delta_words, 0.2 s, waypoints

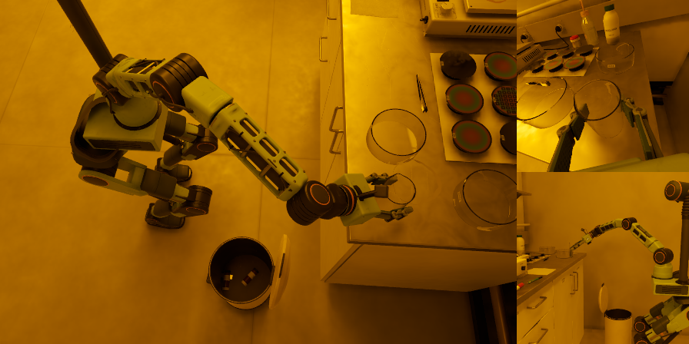R 299 824 300, 79 56 25, 31 0 -95, 68. Camera 1772, -2 91 40, 100 3 0

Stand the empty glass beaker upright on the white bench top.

R down 1 tipaway 0 open 36
